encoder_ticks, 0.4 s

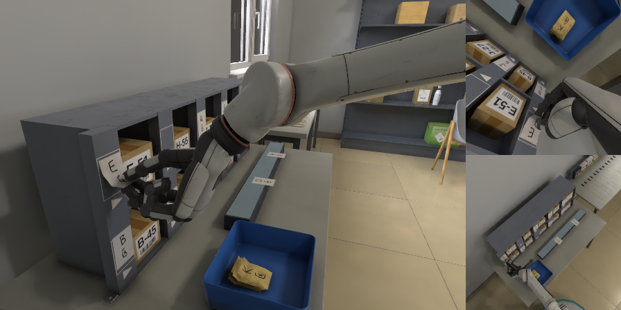R joints -6 1 105 16 36 145, 738 114 257, 94 31 -13, -16 6 -99, 0, tips 21 54 177, 33 73 178, 9 77 178, -14 57 91, -30 56 82. Torso joints 328. Base. Camera 357 410 485, 48 -80 -36, -85 -52 1
1982,2064,3248,2228,2457,3698,0,21,54,177,33,73,178,9,77,178,-14,57,91,-30,56,82,328,0,0,2048

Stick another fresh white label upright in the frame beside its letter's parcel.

1976,2148,3088,2062,2671,3762,0,21,54,177,33,73,178,9,77,178,-14,57,92,-30,56,83,328,0,0,2048
